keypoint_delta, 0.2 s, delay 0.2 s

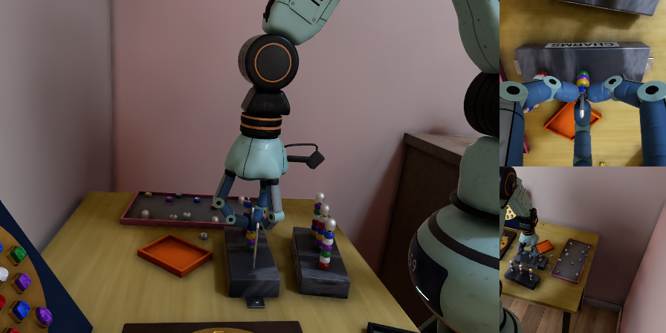R 25 258 525, 0 100 1, -41 1 -91, 9, tips 0 -13 133, 11 6 133, -11 6 133. Base. Camera 1150, 3 29 96, 100 -9 0

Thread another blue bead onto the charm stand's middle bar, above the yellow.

R501505500501500505497500496t500496500i503502500m497502500 B500500500
